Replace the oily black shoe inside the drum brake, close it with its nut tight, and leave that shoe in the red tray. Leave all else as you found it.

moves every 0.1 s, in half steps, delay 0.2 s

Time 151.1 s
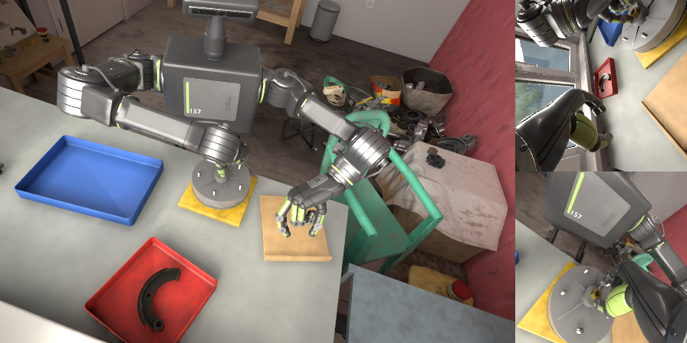C549 R503654385500600501528499596007t510532624i517562626m506545563r490543556l478542551e429603382 L548639334502584446600500504042t515482625i524425625m507424625r490460566l478461560e604639409

Ri499505499m500499508r500498506l500498504
Rt503500500i499501500m500499507r500499504l501498506
R497496503m500500505r500500503
R495492504m500500502r500500502l501500504
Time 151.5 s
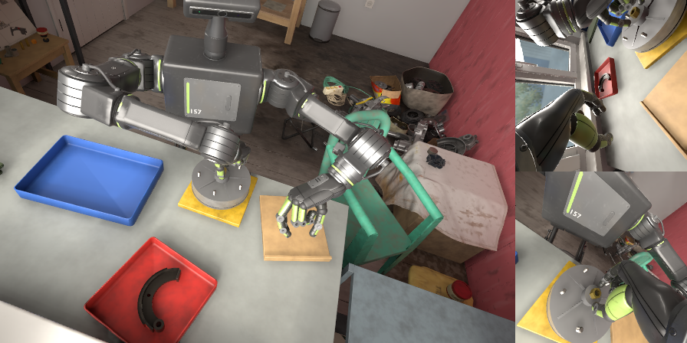C549 R503653385500600500529500596018t513523624i516570625m506544569r490540559l478540553e429603382 L548639335502584446600500504042t515482625i524425625m507424625r490460566l478461560e604639409

R493486504m500501502r500500502l500500502
R495478504r500500502l500500502
R496478501r500500502
R498482501r500500502
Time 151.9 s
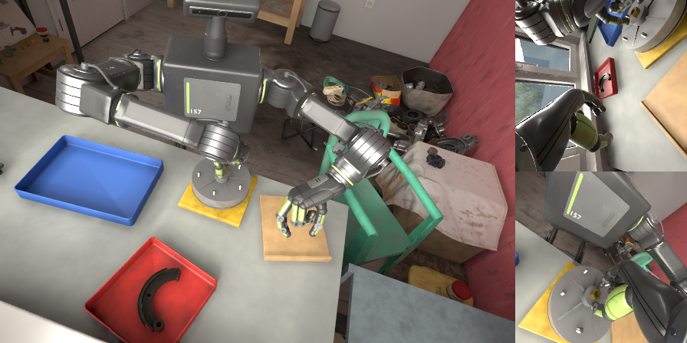C549 R502652385500600500529500596017t514524624i515570625m506543573r490540563l479539558e428602383 L548639334502584446600500504042t515482625i524425625m507424625r490460566l478461560e604639409

R498488501r500500502
hold
hold
R499498503
